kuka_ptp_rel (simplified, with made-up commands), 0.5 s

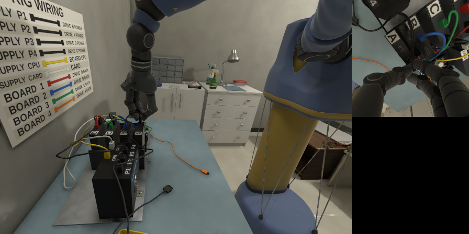R joints 115 34 95 95 60 25 -101, 240 -975 988, -19 -3 -98, -55 -83 13, 0, tips 0 -7 176, 15 12 178, -15 2 176. Torso joints 684. Base. Camera 787 -902 1231, -91 9 -41, 7 100 7

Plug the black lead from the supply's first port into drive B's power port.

PTP_REL {A1 0.25, A2 -0.19, A3 -0.53, A4 0.00, A5 0.32, A6 0.24, A7 -0.24}
SET_index({index_x 0.0, index_y -1.0, index_z -0.9})
